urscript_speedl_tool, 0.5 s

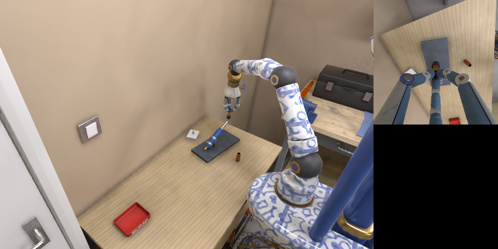R 252 747 1153, 0 100 0, 7 0 -100, 5, tips 0 -11 146, 9 5 147, -9 5 146. Base. Camera 977, 1 60 80, 100 -1 0

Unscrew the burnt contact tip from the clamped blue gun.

speedl(in_tool([0.001, 0.000, 0.000, 0.01, 0.01, 1.11]), a=5)
rq_move(229)
set_thumb([0.000, -0.012, 0.002])
set_index([0.010, 0.006, 0.002])
set_middle([-0.010, 0.005, 0.002])
set_base([0.000, 0.000, 0.000])
